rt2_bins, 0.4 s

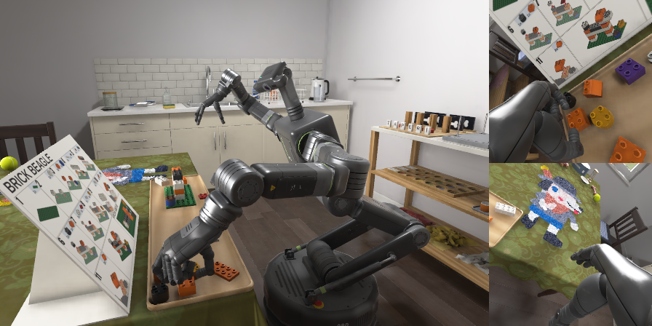R 473 -242 207, 0 0 -100, 100 0 0, 96, tips 15 -12 123, 21 106 124, 4 106 125, -13 107 122, -28 104 102. L 555 681 28, 0 -1 -100, -99 -17 0, 20, tips 17 -22 107, 17 -71 107, 6 -44 74, -10 -40 66, -21 -39 60. Base. Camera 507 1195 403, -13 -96 -27, -99 14 -2

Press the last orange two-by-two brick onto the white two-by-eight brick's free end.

0 128 128 128 128 128 128 0 128 128 128 128 128 128 128 128 128 128 128 128 128 128 128 128 127 129 128 128 128 200 128 128 128 128 128 128 128 128 128 128 128 128 128 128 128 128 128 128
